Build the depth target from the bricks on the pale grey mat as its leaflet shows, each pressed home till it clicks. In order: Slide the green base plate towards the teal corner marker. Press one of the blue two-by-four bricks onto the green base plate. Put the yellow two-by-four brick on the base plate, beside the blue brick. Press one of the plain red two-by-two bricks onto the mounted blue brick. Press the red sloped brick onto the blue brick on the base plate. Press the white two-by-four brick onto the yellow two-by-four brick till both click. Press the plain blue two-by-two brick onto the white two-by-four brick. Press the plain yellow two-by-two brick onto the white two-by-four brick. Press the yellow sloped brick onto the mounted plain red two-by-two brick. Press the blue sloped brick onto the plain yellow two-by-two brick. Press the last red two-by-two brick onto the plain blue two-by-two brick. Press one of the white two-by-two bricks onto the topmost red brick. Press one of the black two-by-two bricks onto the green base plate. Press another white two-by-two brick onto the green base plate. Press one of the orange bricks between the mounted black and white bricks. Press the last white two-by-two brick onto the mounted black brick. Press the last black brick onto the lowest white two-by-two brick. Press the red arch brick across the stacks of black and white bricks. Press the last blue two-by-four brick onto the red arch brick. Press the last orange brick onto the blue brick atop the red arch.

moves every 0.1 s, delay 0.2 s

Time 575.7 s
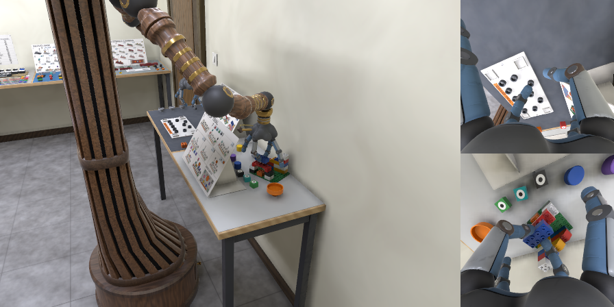C527 R539690616500600500568500573024t500479677i615500677m500523677r385500677e489591529 L432686810500600500571500571040t500530679i646500657m500470678r354500657e355547789

hold
hold
R500500498
R499501498
R499503499
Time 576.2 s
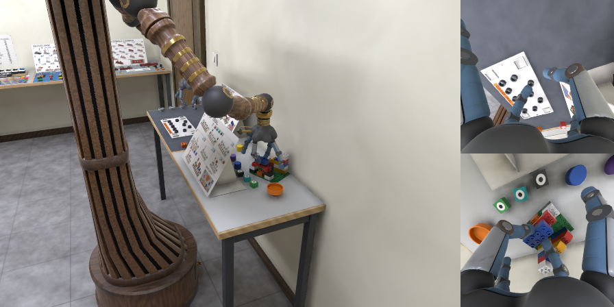C527 R539691616500600500568500573024t500479677i615500677m500523677r385500677e489591529 L432686810500600500571500571040t500530679i646500657m500470678r354500657e355547789

R499504499
R500504499
R500503499
R499502499
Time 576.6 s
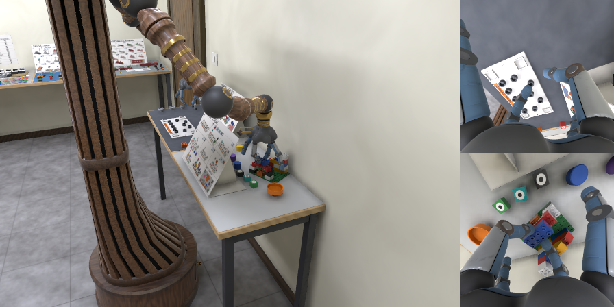C527 R539692616500600500568500573024t500479677i615500677m500523677r385500677e489592529 L432686810500600500571500571040t500530679i646500657m500470678r354500657e355547789

Rt500527482m501458468
hold
R499500498
hold
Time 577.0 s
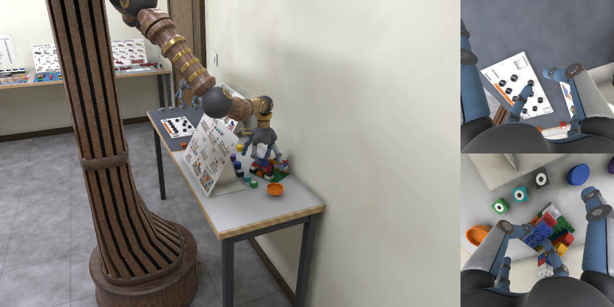C527 R539693616500600500568500573024t500479677i615500677m500523677r385500677e489592530 L432686810500600500571500571040t500530679i646500657m500470678r354500657e355547789

hold
R500501499
R500502499
R499505499
R499509499
R499513499e503501506
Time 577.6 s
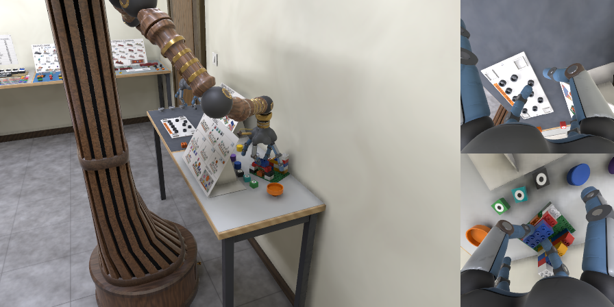C527 R539694616501600500568500573024t500479677i615500677m500523677r385500677e488592530 L432685810500600500571500571040t500530679i646500657m500470678r354500657e355547789

R499516499500499501500t500529480m500460471e502502507
R499514499e500504506
Re499504504
hold
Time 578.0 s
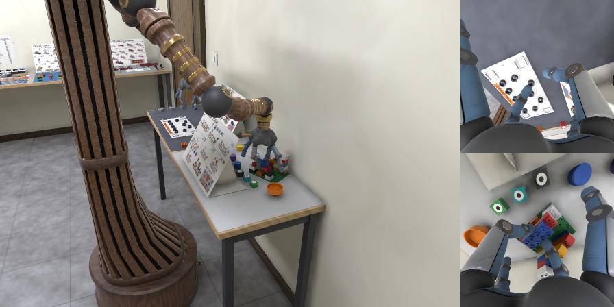C527 R539695616500600500568500574024t500479677i615500677m499522676r385500677e489592531 L432686810500600500571500571040t500530679i646500657m500470678r354500657e356547789

hold
R499507498 L500499490500498500500
R499503498t500522487m500469481 L500501480500495500500
R499501498t500508496m500488495 L501503469500492500500e497503498
R499500498t500500499m500499500 L500503461500490500500
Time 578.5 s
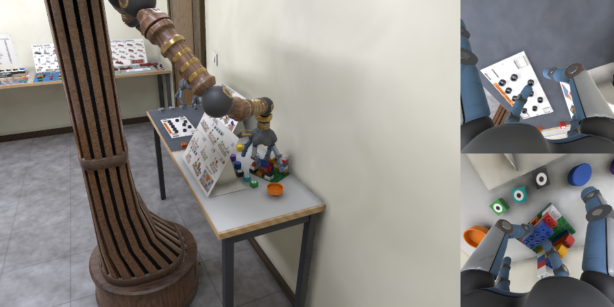C527 R539695616500600500567500574024t500479677i615500677m499522676r385500677e490592530 L432686807500600500569500572040t500530679i646500657m500470678r354500657e354548789

Rt500499500m500501500 L500505451500488500500
Rt500499499m500501499 L500507444500486500500
Rt500499499m500501499 L500507441500485500500
R499498499t500497500i504500498m500501500r496500498 L500507441500485500500
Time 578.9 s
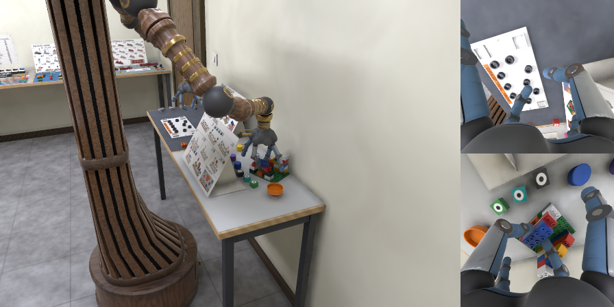C527 R539695616500600500567500574029t500476678i615500677m499525677r385500677e489592530 L432688789500600500556500583040t500530679i646500657m500470678r354500657e351553786

R500490499t500497500m500501500 L501507441500485500500
R501483495t500498500 L501508442500485500500
R505481483t500499500i505500498r495500498 L501508442500485500500
R510482469t500498501i515500492m500502501r485500492 L500507441500485500500e496537477
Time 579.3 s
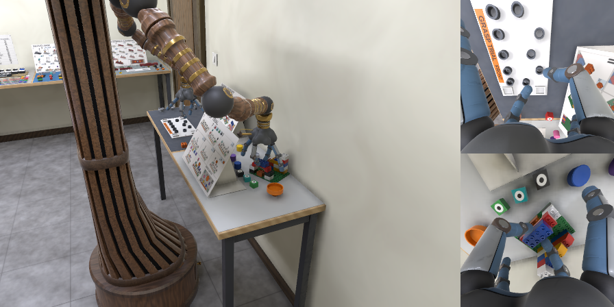C527 R539691615500600500567500574033t500473677i619500676m499526676r382500675e489590528 L433692760500600500532500595040t500530679i646500657m500470678r354500657e347565779

R515487456i518500489m500503502r481500489 L500507440500485500500e497539473
R519491447t500498501i515500490r484500490 L501507441500485500500e499538472
R520495444t500498501i511500491m501502502r488500491 L501508441500485500500e502536471
R520497443i510500492m501502501r491500493 L501508443500485500500e510529478
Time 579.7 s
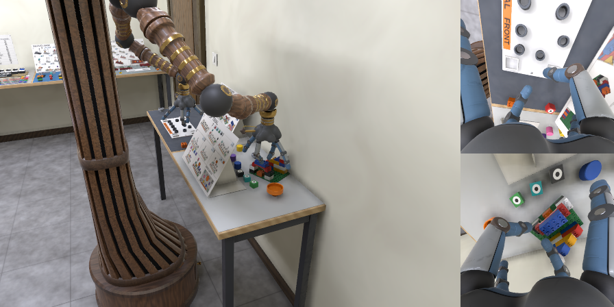C527 R546685597500600500567500574037t500471678i635500666m499528678r364500665e487585516 L433696734500600500508500600040t500530679i646500657m500470678r354500657e345581768

R519498444r493500494 L500507447500487500500e516521485
R520498444i505500496m500501500 L500507453500488500500e519516490
R520498445 L500505462500490500500e520512494
R519497445r499500499 L500504470499492500500
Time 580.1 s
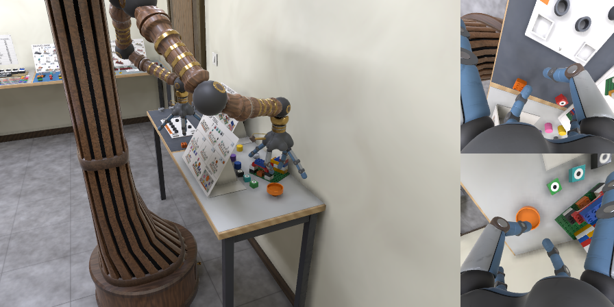C527 R554684575500600500567500574040t500470679i645500658m500530679r356500659e483579505 L434699712500600501489499599040t500530679i646500657m500470678r354500657e350591760

R519497444e496487485 L499503479499495500500
R519497444e498487488 L498502486500497500500
R519498445e499489491
R519498446e501491494 L499500499
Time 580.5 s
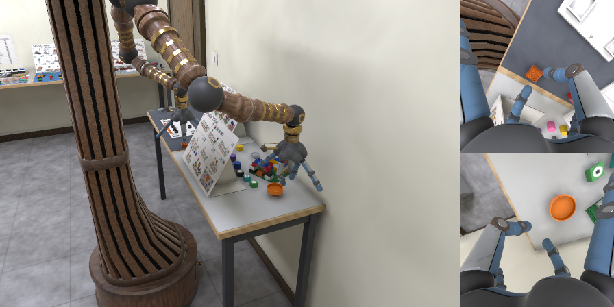C527 R563683550500600500567500574041t500470679i646500658m500530679r355500658e481573499 L434700700500600500478500597040t500530679i646500657m500470678r354500657e353596756

R517499450e503493497
R515500456e505494500
R513501464e505496502
R509502472e505498503
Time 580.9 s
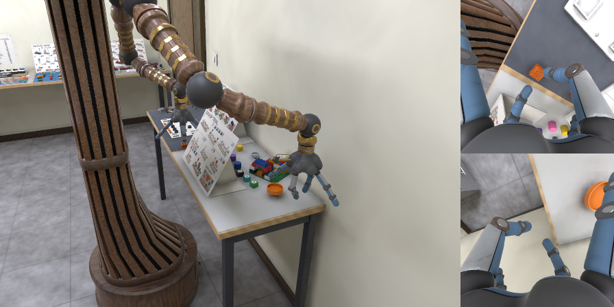C527 R571683527499600500567500574041t500470679i646500658m500530679r354500657e482570497 L434700699500600501477500597040t500530679i646500657m500470678r354500657e353596756

R505504482e504500504
R503504489e503502505
R500502496e502501503
hold
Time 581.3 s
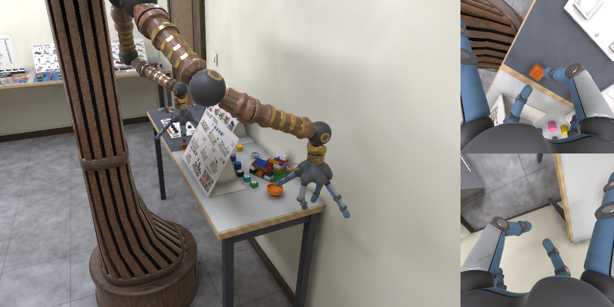C527 R576685515499600500567500574041t500470679i646500658m500530679r354500657e483570498 L434701699500600501477500597040t500530679i646500657m500470678r354500657e353596756

R499499501500500499500
hold
hold
hold
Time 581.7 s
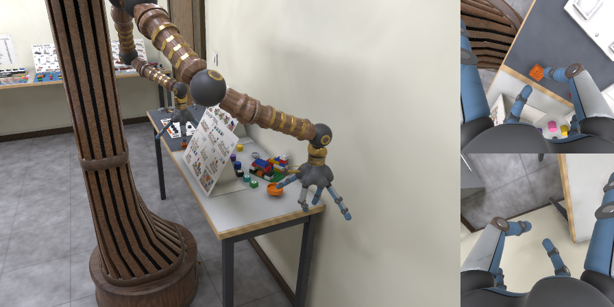C527 R576686515500600500567500574041t500470679i646500658m500530679r354500657e483570498 L434701699500600500477500597040t500530679i646500657m500470678r354500657e353596756

R498498501 L499500501
R498498502 L499501501
hold
hold
hold
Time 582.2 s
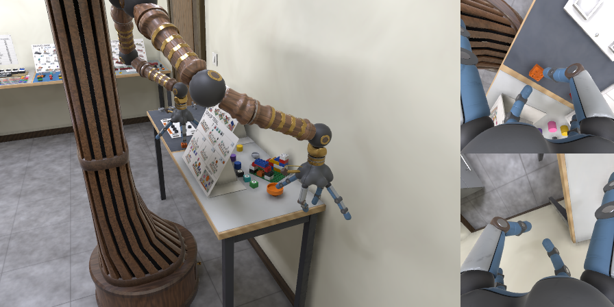C527 R576686515500600500567500574041t500470679i646500658m500530679r354500657e483570498 L434701699500600500477500597040t500530679i646500657m500470678r354500657e353596756

hold
hold
hold
L498499501
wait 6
L499500501499500500500
hold
hold
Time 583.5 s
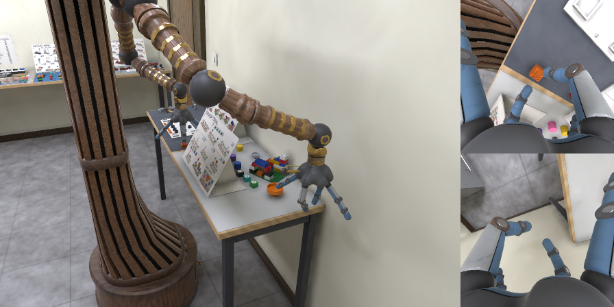C527 R576686515500600500567500574041t500470679i646500658m500530679r354500657e483570498 L434701700500600500477500597040t500530679i646500657m500470678r354500657e353596756

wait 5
L500500500
hold
hold
hold
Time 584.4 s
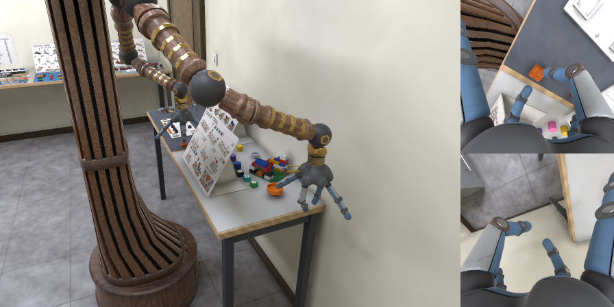C527 R576686515500600500567500574041t500470679i646500658m500530679r354500657e483570498 L434701700500600500477500597040t500530679i646500657m500470678r354500657e353596756

hold
L498499501
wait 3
L500500500500500504500
L500500500499500507500
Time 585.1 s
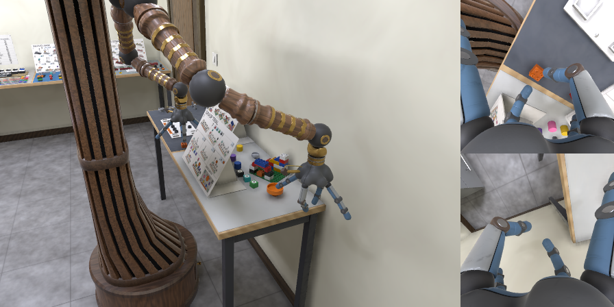C527 R576686515500600500567500574041t500470679i646500658m500530679r354500657e483570498 L434701700500600500477500597040t500530679i646500657m500470678r354500657e353596756

L501500500498500507500
L500500501499500505500
L499500501499500503500
hold
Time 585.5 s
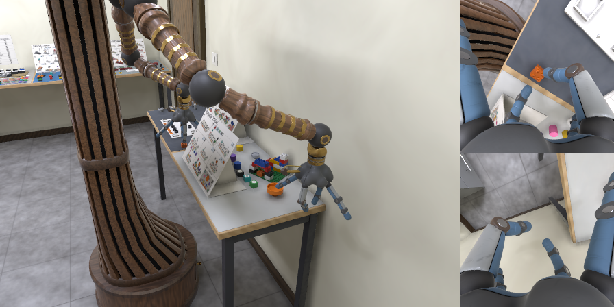C527 R576686515500600500567500574041t500470679i646500658m500530679r354500657e483570498 L434701700491600498477500597040t500530679i646500657m500470678r354500657e358598756

hold
hold
L500507501
L500514501
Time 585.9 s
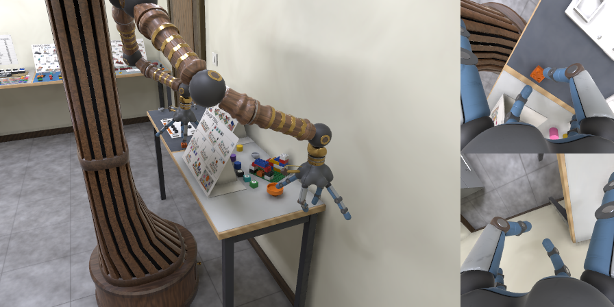C527 R576686515500600500567500574041t500470679i646500658m500530679r354500657e483570498 L434701700489599497477500597040t500530679i646500657m500470678r354500657e358598756

L499516501
L499514501t500498500m500502500
L499511501t500495500m500504500e500504495
L498507501
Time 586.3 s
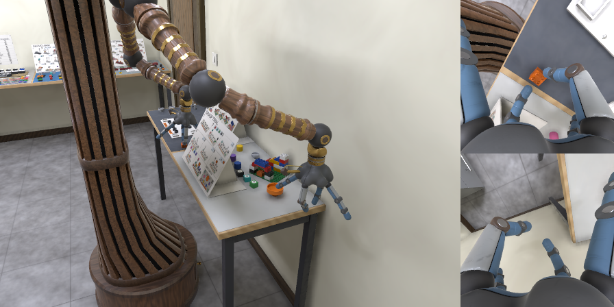C527 R576686515500600500567500574041t500470679i646500658m500530679r354500657e483570498 L434707700489599497477500597040t500530679i646500657m500470678r354500657e360599754

L498503500t500495500m500504500
Lt500495500m500504500
Lt500495500m500504500
L499498500t500499500m500501500
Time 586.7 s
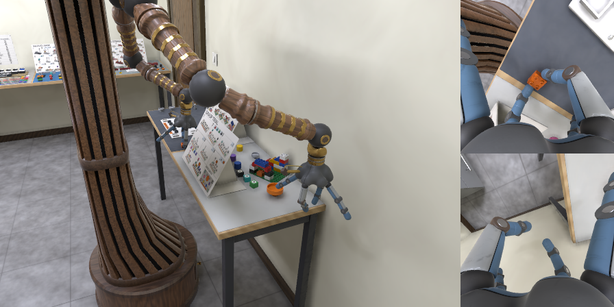C527 R576686515500600500567500574041t500470679i646500658m500530679r354500657e483570498 L434709700489599497477500597031t500524679i646500657m500474679r354500657e360600753

L499491500t500489493i498500502m500518490r504500504
L500481500t500478485i494500505m500534477r507500506
L503471498500498500500t500470479i492500507m500543467r507500506e498497503
L507462494500495500500i492500506m500541469r508500506e498500499
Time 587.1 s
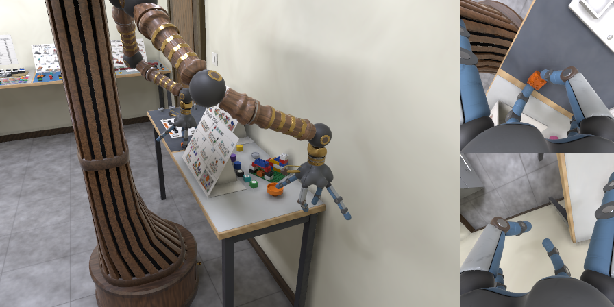C527 R576686515500600500567500574041t500470679i646500658m500530679r354500657e483570498 L434706700489599497477500597026t500522678i645500658m500476678r355500658e359599755

L512454490500491500500t500472481i492500506r508500506e501504495
L516448487501489500500i492500506r508500506e506509491
L518446485501488500500i492500505r508500505
L519446483500487500500i492500505r508500505e523507495
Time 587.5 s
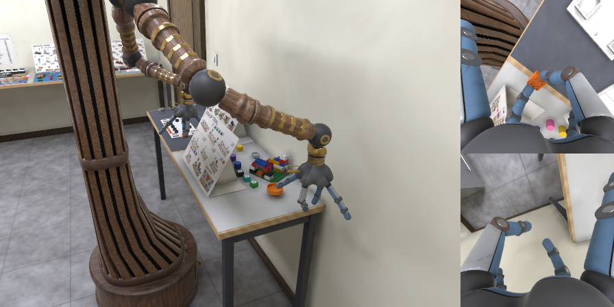C527 R576686515500600500567500574041t500470679i646500658m500530679r354500657e483570498 L439688696490599496468500595024t500521677i635500666m500477677r365500666e359600753

L521447483500487501500i493500505r508500505e529509493
L523448482500487501500i492500505r508500505
L525450480500486500500i494500503r508500504
R498498500 L526453478500487500500i500500499r505500502
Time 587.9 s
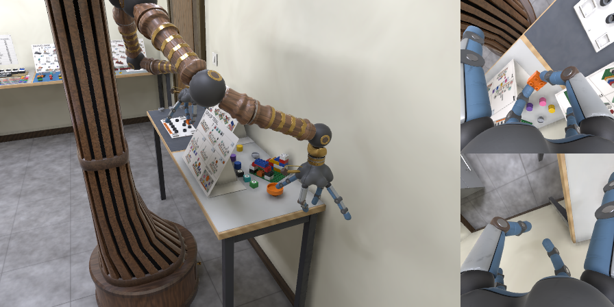C527 R576686515500600500567500574041t500470679i646500658m500530679r354500657e483570498 L448664689491599495450500586024t500521677i627500672m500477677r374500672e369605748

L523464481500490500500i500500499r503500501e541511481
L519475484500492500500i497500501r504500502e542495503
L517480487500493500500i494500503e542488511
L518480487500493500500i493500503e542487509
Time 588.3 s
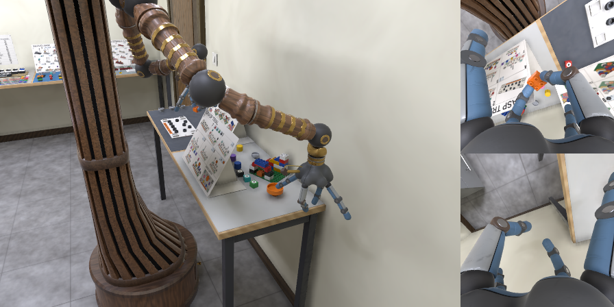C527 R576686515500600500567500574041t500470679i646500658m500530679r354500657e483570498 L459646680492599493435500576024t500521677i623500673m500477677r381500675e385609741

L522480483500492499500e544488503
L526481479499491499500e546488498
L530484476499488500500e547487497
L535491472499483499500e551479500
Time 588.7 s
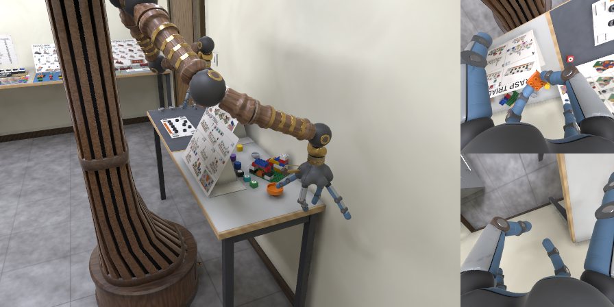C527 R576686515500600500567500574041t500470679i646500658m500530679r354500657e483570498 L469637673492599493426499568024t500521677i616500677m500477677r384500677e405604743

L539499470500479499500e554471503
L541511469499475499500e552468502
L541522469499472498500e545472497
L540528470499471498500e531489483
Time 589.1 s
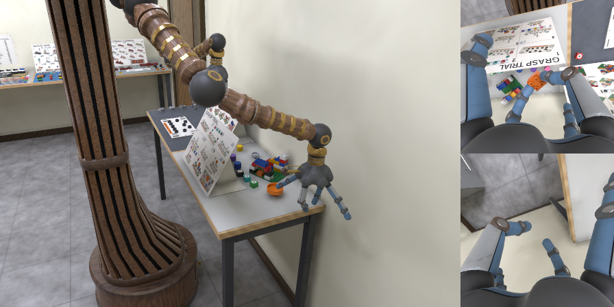C527 R576686515500600500567500574041t500470679i646500658m500530679r354500657e483570497 L486635660494599492410498544024t500521677i616500677m500477677r384500677e429592743

L538531470498472498500e519507469
L536533469499473498500e514513463
L536535469499474498500e514512460
L536535470499475497500
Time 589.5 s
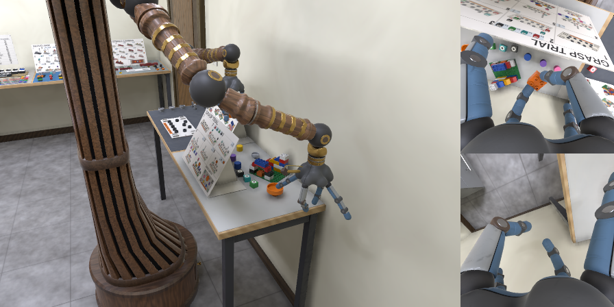C527 R576686515500600500567500574041t500470679i646500658m500530679r354500657e482570497 L504648645498599490400498502024t500521677i616500677m500477677r384500677e441591730

L536536471500475497500e511511455
L535537471500475498500e513506454
L533537471499476498500e516500456
L532534474500478497500m498541469e516495459
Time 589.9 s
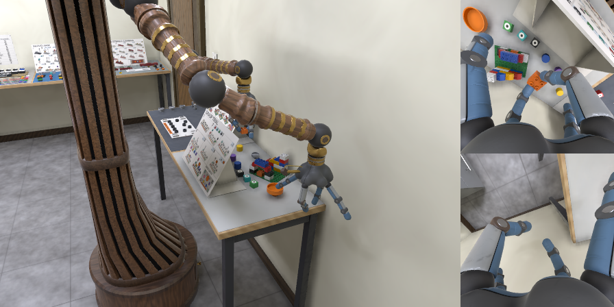C527 R576686515500600500567500574041t500470679i646500658m500530679r354500657e482570497 L523665629501600491409498460024t500521677i616500677m500477677r384500677e448595710

L528530478500481497500e515493461
L522525483500485497500e512493466
L516522488500488497500e509494472
L509517494499493497500
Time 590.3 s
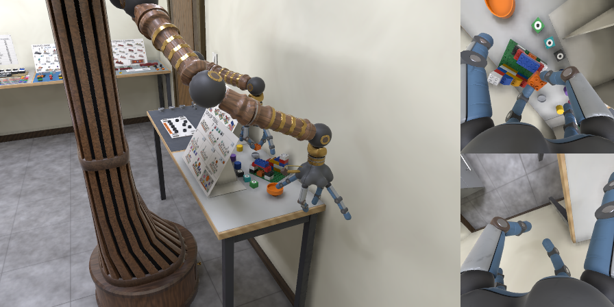C527 R576686515500600500567500574041t500470679i646500658m500530679r354500657e482570497 L535678619504600492423498437024t500521677i616500677m499477677r384500677e455591692

L503512499499497498500
L500509502
L499506502
hold
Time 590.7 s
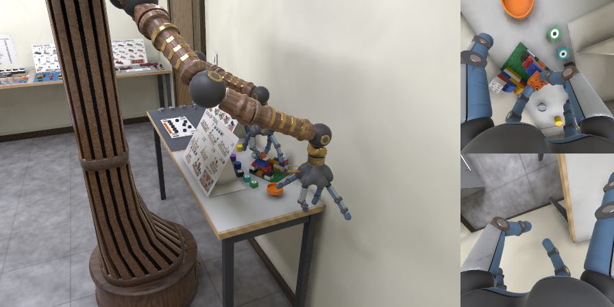C527 R576686515500600500567500574041t500470679i646500658m500530679r354500657e482570497 L539685616506600493429499430024t500521677i615500677m499477677r384500677e456591687

hold
hold
hold
hold
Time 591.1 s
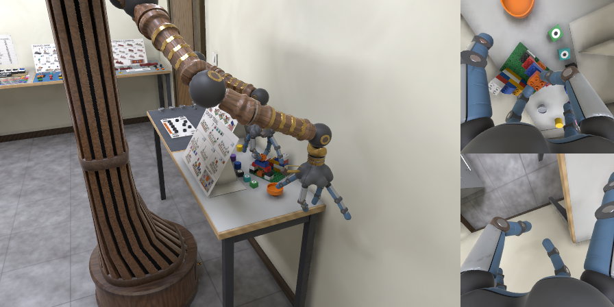C527 R576686515500600500567500574041t500470679i646500658m500530679r354500657e482570497 L539686616507599492429500430024t500521677i615500677m499477677r384500677e456591687

L498498502
Lt500473482m500542469
hold
hold
L498500501500501500500
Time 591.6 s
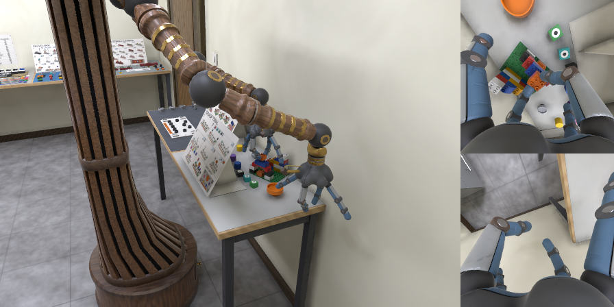C527 R576686515500600500567500574041t500470679i646500658m500530679r354500657e482570497 L539686616507599492429500430024t500521677i615500677m500477677r384500677e456591687

L498501500500502500500
L498502500
L498503501500501499500
L499503501
